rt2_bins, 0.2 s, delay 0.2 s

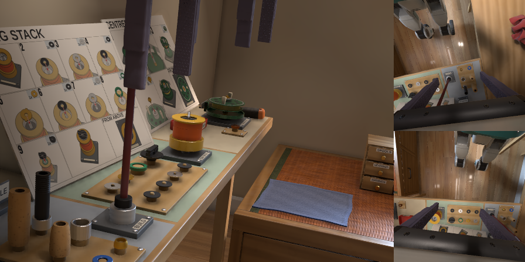R 431 -94 293, 0 0 -100, 0 100 0, 128. L 454 239 265, 0 0 -100, 0 100 0, 128. Base. Camera 161 878 380, 34 -91 -26, -92 -37 10

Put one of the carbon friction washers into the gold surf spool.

0 128 128 128 128 128 128 0 128 128 128 128 128 128 0 138 129 147
